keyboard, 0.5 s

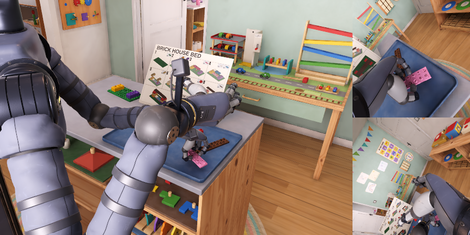R 77 248 622, 0 -3 100, 98 19 1, 96, tips 15 -12 123, 21 106 124, 4 106 125, -13 107 122, -28 104 102. L 76 615 849, 1 100 0, -80 0 -60, 16, tips 17 -24 108, 19 -66 108, 6 -44 63, -10 -42 56, -22 -42 51. Base. Camera 1421, 1 47 88, 100 -2 0

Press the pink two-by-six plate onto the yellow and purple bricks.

L> a45 r9 w63 k1 q1 x15 ring 0 -2 -1
